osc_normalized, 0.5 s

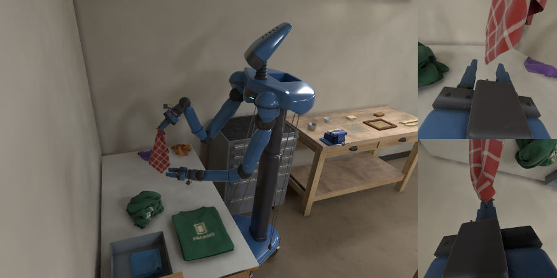R 619 -129 443, 71 3 -70, -31 91 -28, 3. L 586 -94 119, 91 -42 -2, -42 -91 0, 45. Base. Camera 733 1431 1206, -24 -85 -48, -97 25 3

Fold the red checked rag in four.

[0.000, 0.000, 0.000, 0.000, 0.000, 0.000, 1.00, 0.312, -0.133, -0.010, -0.003, -0.005, 0.013, 0.04, 0.000, 0.000, 0.000]
